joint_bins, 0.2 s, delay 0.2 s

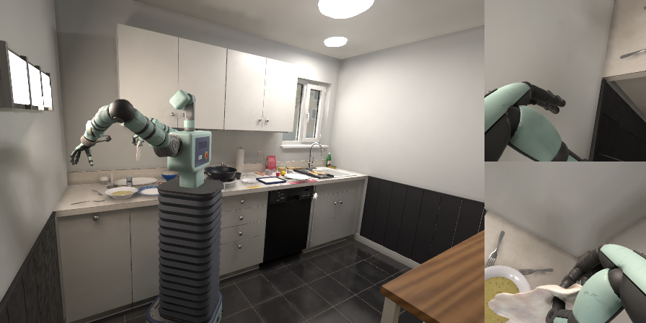R joints 68 58 -42 120 96 -107 90, 464 -138 365, 6 2 -100, 97 23 6, 0, tips 14 25 91, 17 36 89, 6 38 52. L joints -10 123 8 124 100 -47 61, 398 363 331, 0 0 -100, -100 0 0, 81, tips 13 10 103, 18 -89 104, 3 -89 105. Torso joints 432. Base. Camera -610 1305 576, 20 -97 -17, -98 -21 5

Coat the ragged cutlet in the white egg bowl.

128 128 128 128 128 128 128 0 128 128 128 128 128 128 128 128 128 128 128 128 128 128 128 128 255 128 128 128 128 128 128 128 128 128 128 129 129 128
